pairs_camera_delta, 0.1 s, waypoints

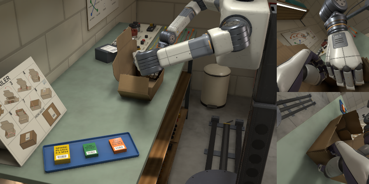R 88 -94 1952, -32 74 59, -25 54 -81, 6, tips 15 37 123, 21 58 124, 4 57 123, -13 59 121, -27 58 109. L 25 -152 1926, -1 49 87, 4 87 -49, 1, tips 16 -41 122, 21 -55 124, 4 -58 124, -13 -61 121, -28 -63 109. Base. Camera 1704, 1 -88 -47

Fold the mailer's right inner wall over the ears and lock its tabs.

R: position x=+0 y=+1 z=+0 rotation rx=-0.1 ry=+0.1 rz=-0.2 grip=-6 thumb thumb_x=+1 thumb_y=+7 thumb_z=-2 index index_x=+0 index_y=-4 index_z=-2 middle middle_x=+0 middle_y=-2 middle_z=-2 ring ring_x=+0 ring_y=+0 ring_z=+0 little little_x=+0 little_y=+0 little_z=+0 | L: position x=+0 y=+5 z=+3 rotation rx=-0.2 ry=-0.1 rz=-0.5 grip=+9 thumb thumb_x=-1 thumb_y=+7 thumb_z=+2 index index_x=+0 index_y=-4 index_z=+1 middle middle_x=+0 middle_y=-1 middle_z=+1 ring ring_x=+0 ring_y=+0 ring_z=+0 | base forward=+0 left=+0 turn_left=+0.0
